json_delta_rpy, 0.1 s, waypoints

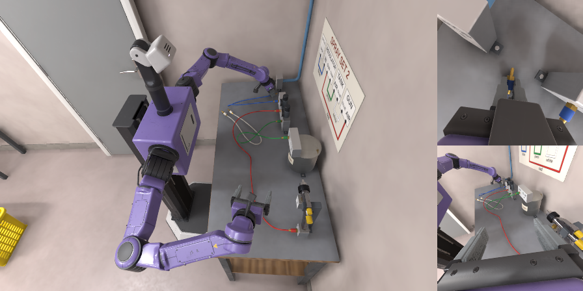R 436 -286 330, 16 89 -42, 99 -16 4, 94. L 508 621 26, 36 19 -91, 45 -89 -1, 14. Base. Camera 460 -667 1080, -19 60 -77, 98 15 -12

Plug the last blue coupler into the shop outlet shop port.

{"right": {"position": {"x": -0.7, "y": -0.2, "z": 0.6}}, "left": {"position": {"x": -34.1, "y": 25.2, "z": 30.0}, "rotation": {"roll": 1.7, "pitch": 0.7, "yaw": -5.1}, "grip": 0.00}, "base": {"forward": -0.2, "left": 0.0, "turn_left": 0.0}}
